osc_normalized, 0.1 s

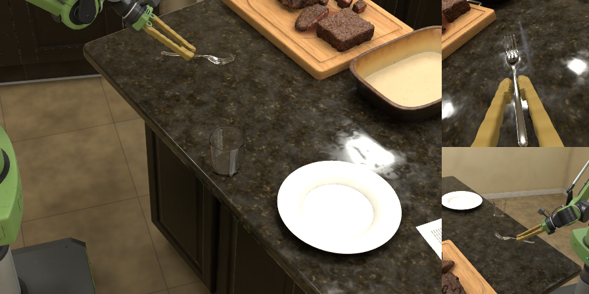R 641 71 72, 70 -37 -62, -46 -89 0, 7. Camera 227 -1423 1223, 23 68 -69, 95 -30 2

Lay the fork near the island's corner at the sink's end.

[-0.034, 0.023, -0.019, 0.013, -0.002, 0.139, 1.00]
